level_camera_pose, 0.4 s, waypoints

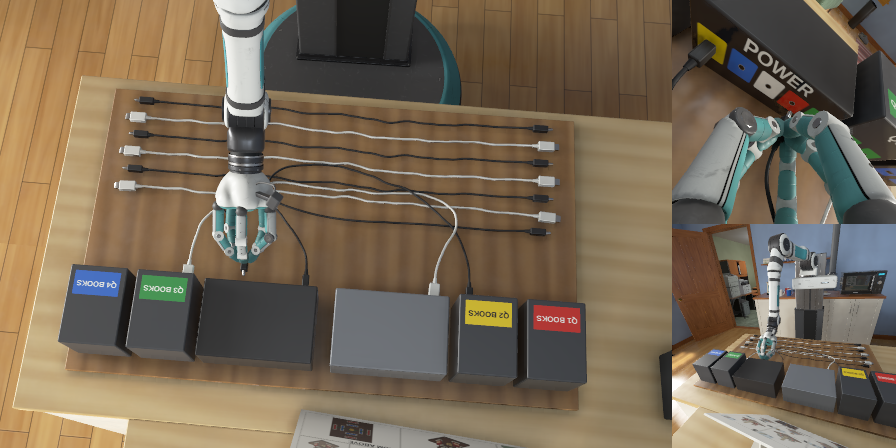R -155 1345 387, -4 54 -84, -94 26 21, 7, tips 0 -10 143, 8 -3 143, 5 8 143, -5 14 145, -12 -8 144. Base. Camera 1412, 0 95 31, 100 0 0
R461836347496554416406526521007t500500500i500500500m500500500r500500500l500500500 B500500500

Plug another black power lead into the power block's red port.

R461836346495556417406525523000t500508495i488504491m493489491r507483489l514510490
